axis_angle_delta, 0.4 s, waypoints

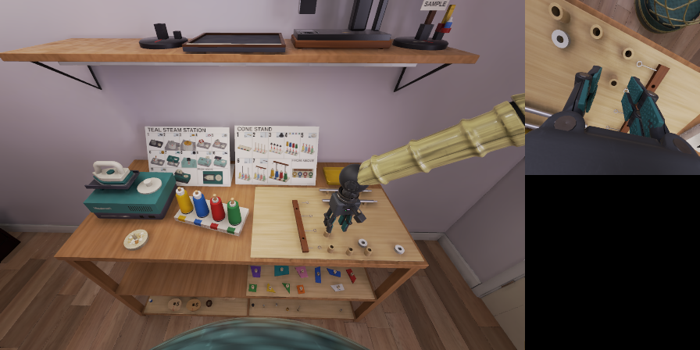R 597 -240 107, 0 1 -100, -17 99 1, 46. Base. Camera 134 5 743, 75 5 -66, 6 -100 0

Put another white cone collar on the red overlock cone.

position: -1.7 -12.4 -4.2; rotation: -0.08 -0.02 1.00 1.6
base: 0.0 0.0 0.0
